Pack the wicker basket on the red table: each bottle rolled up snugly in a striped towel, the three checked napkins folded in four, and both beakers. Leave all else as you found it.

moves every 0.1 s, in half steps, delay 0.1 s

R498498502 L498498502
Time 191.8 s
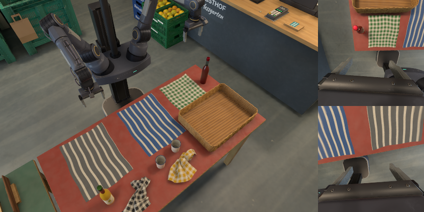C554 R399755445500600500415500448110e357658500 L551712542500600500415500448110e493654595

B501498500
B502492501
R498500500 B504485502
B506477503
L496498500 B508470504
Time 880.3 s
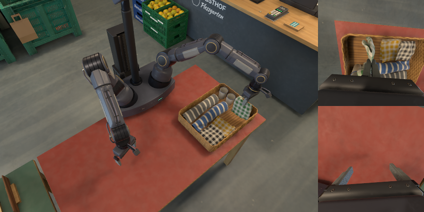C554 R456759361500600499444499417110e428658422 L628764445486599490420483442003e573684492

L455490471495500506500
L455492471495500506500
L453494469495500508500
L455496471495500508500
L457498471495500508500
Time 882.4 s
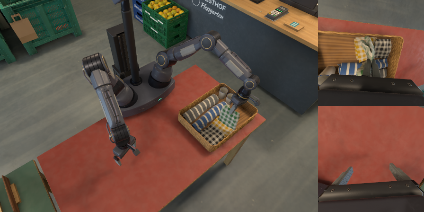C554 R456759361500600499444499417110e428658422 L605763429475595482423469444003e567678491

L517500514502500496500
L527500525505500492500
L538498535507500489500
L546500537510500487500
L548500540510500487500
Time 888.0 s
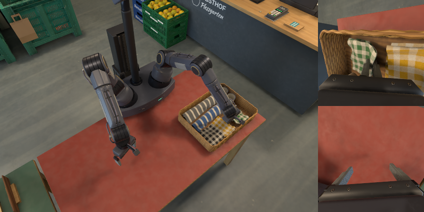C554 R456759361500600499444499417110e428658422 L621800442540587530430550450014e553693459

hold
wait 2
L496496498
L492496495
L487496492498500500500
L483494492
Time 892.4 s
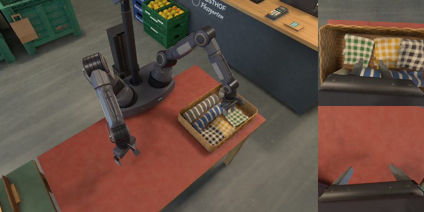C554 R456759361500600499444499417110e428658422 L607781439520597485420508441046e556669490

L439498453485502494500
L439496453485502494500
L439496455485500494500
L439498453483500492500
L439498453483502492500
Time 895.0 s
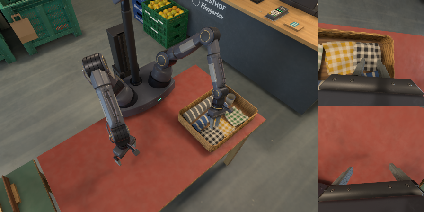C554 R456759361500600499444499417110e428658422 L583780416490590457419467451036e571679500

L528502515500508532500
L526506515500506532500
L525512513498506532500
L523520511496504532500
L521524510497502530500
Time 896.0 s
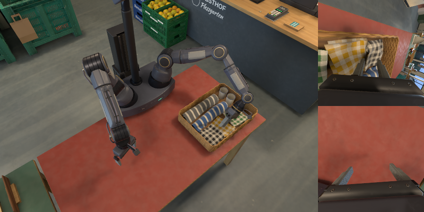C554 R456759361500600499444499417110e428658422 L596789421441569457444427460036e589711501

L494518497
L496518498
L494516497
L490514497
L487508494
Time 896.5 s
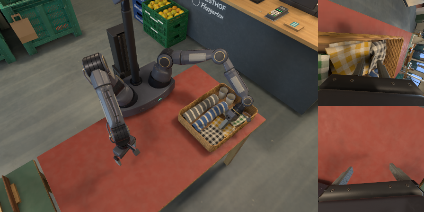C554 R456759361500600499444499417110e428658422 L595794420441568457445427460036e590714500

L487504492
L487502490
L485500492
L485498492
L485496492
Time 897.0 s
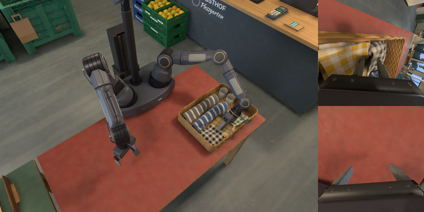C554 R456759361500600499444499417110e428658422 L591796418441568457445427460036e589714499

L485496490
L485496492
L489498495
L492498495
hold
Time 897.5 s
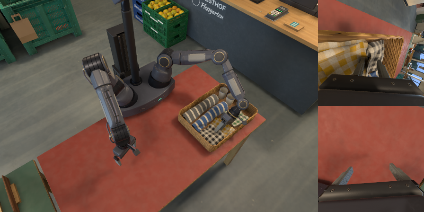C554 R456759361500600499444499417110e428658422 L588795416441568457445427460036e589713498

hold
L498498502
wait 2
L500498502
L500496502
L502496504
hold
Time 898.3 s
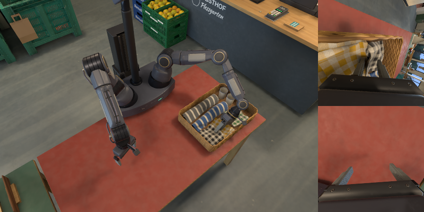C554 R456759361500600499444499417110e428658422 L588795416441568457445427460036e589713498

hold
hold
L498498500500500500495
hold
hold
L500498502500500500495
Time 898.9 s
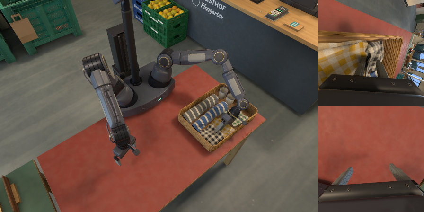C554 R456759361500600499444499417110e428658422 L588795416441568457445427460031e589713498

hold
L498498502500500500495
L498498502
L498498502500500500495
hold
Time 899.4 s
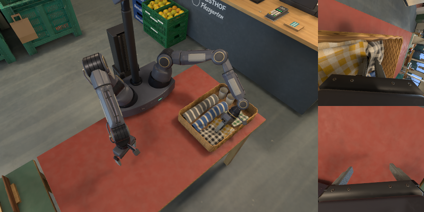C554 R456759361500600499444499417110e428658422 L588795416440568457445427460016e589713498

L500498502500500500495
hold
L498498500500500500497
hold
L498498502500500500497
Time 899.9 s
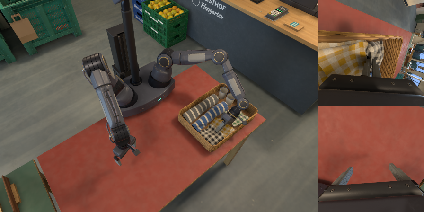C554 R456759361500600499444499417110e428658422 L588795416440568457445427460006e589713498

hold
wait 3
L500500500500500500505
L500498500500500498500
L498494502502500496500
L498488502505500492500
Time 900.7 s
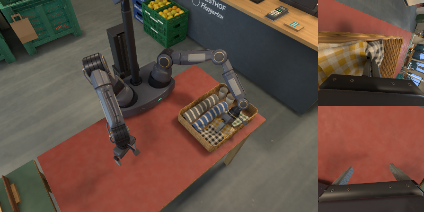C554 R456759361500600499444499417110e428658422 L588795416441569458444427460003e588712498

L498482500507500489500
L496478500510500485500
L496474500512500483500
L498476502512500483500
L498478502510500483500
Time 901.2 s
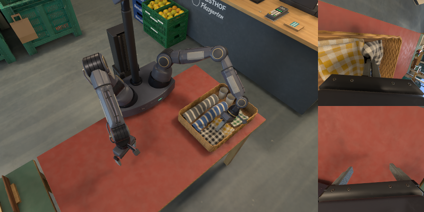C554 R456759361500600499444499417110e428658422 L588789416450579464436438454003e584701495

L498480502508500487500
L500484500505500492500
L500492500504500496500
hold
L498498502500500498500
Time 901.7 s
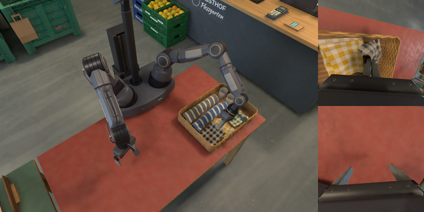C554 R456759361500600499444499417110e428658422 L588786415457585469431447450003e581696493

hold
hold
hold
hold
L500494502502500498500
L498488502505500494500
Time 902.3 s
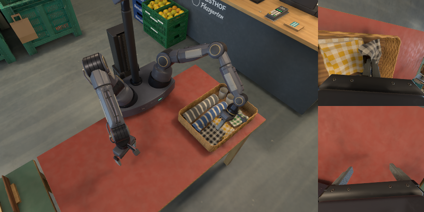C554 R456759361500600499444499417110e428658422 L588786416458585469431448450003e581696493

L496478502507500489500
L496472502510500483500
L496464502514500479500
L496458502517500478500
L496456502517500478500
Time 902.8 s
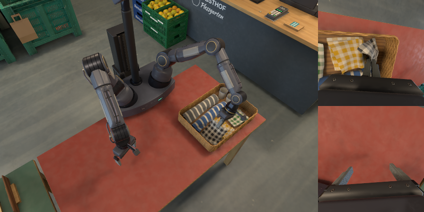C554 R456759361500600499444499417110e428658422 L587778416472594479424465445003e573686490

L498456504517500476500
L499456506517500476500
L501456506517500478500
L503460506516500480500
L503466506514500481500
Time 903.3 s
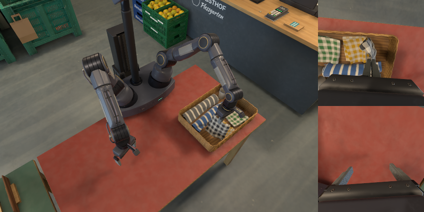C554 R456759361500600499444499417110e428658422 L588766417493600494419491442003e562676485

L502474504510500487500
L500482504507500491500
hold
hold
hold
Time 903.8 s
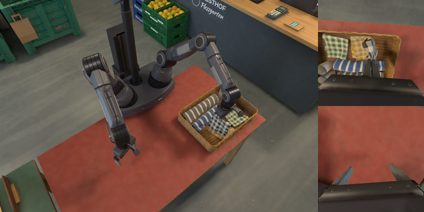C554 R456759361500600499444499417110e428658422 L588763417500600500419500441003e559674484

hold
hold
hold
hold
hold
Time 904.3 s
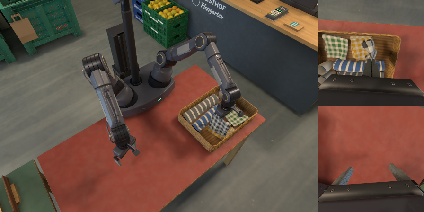C554 R456759361500600499444499417110e428658422 L588763417500600500419500441003e559674484

hold
hold
hold
hold
hold
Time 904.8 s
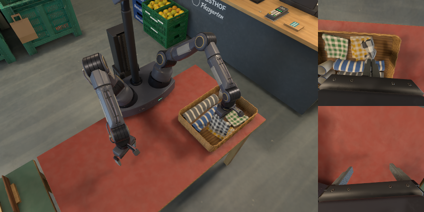C554 R456759361500600499444499417110e428658422 L588763417500600500419500441003e559674484

hold
hold
hold
hold
hold
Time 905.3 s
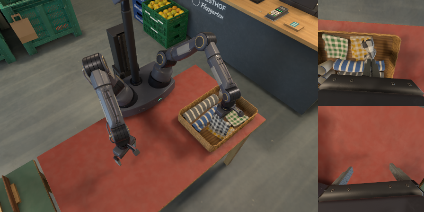C554 R456759361500600499444499417110e428658422 L588763417500600500419500441003e559674484

hold
hold
hold
hold
hold
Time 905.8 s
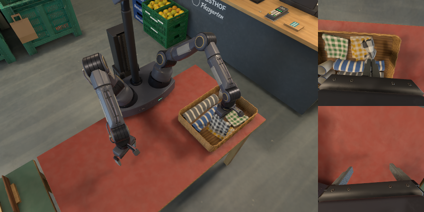C554 R456759361500600499444499417110e428658422 L588763417500600500419500441003e559674484

hold
hold
hold
hold
hold
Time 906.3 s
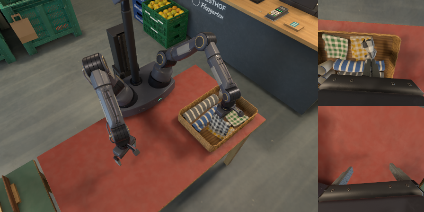C554 R456759361500600499444499417110e428658422 L588763417500600500419500441003e559674484

hold
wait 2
L505498507
L511498511502498496500
L520498518505496494500
L525498525505494492500
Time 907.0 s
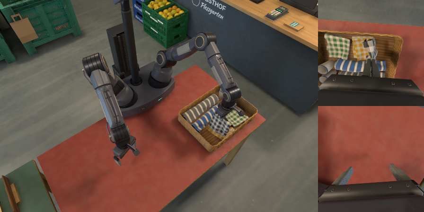C554 R456759361500600499444499417110e428658422 L590763418502600501420502441002e559674484

L533498532505494491500
L534498534507494489500
L533498530509494489500
L531502528509496489500
L526506523509498489500
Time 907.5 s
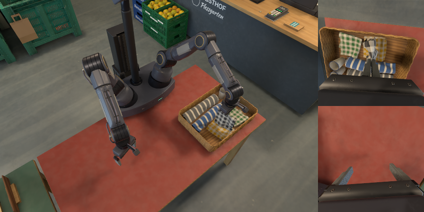C554 R456759361500600499444499417110e428658422 L599763427511599509424514437002e558674485

L522508519510500487500
L509512509512500487500
L496514500512500487500
L487516492510500487500
L481518490507500489500
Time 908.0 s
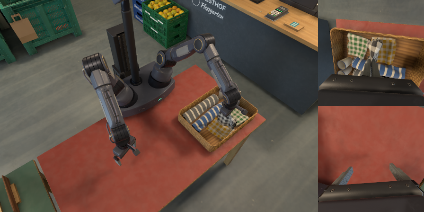C554 R456759361500600499444499417110e428658422 L601767428523596519427529439002e556675479

L479520488507500491500
L479520488507500493500
L479520488505500492500
L477522485505500494500
L477522485502500496500
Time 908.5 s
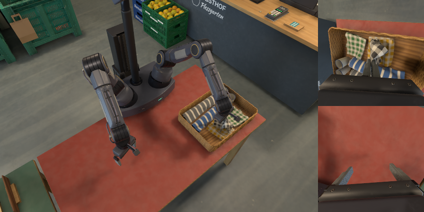C554 R456759361500600499444499417110e428658422 L595773424529592524429538441002e552678472

L477522485502500496500
L475522487
L475524487
L477522485
L477522485
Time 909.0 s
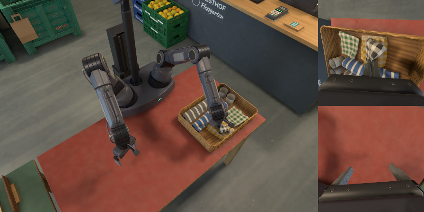C554 R456759361500600499444499417110e428658422 L589779420531592526430540441002e549681466

L477522485
L477524485498500502500
L477524485496500504500
L477526485495500506500
L477526487495500506500
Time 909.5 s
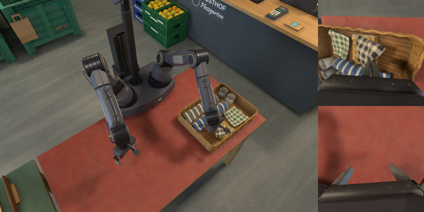C554 R456759361500600499444499417110e428658422 L583786415529593524429537440002e548685462

L477526485495500506500
L477526487493500507500
L477526487493500509500
L477526487491500509500
L479526486491500509500
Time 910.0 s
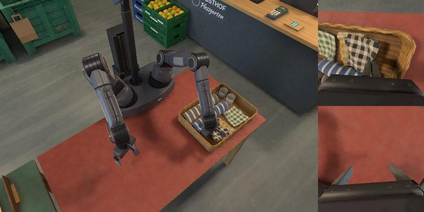C554 R456759361500600500444499417110e428658422 L577794411522596518427529438002e549688460

L481524488493500509500
L483518490493500507500
L487512492495500506500
L492508497498500504500
L496504500498500502500
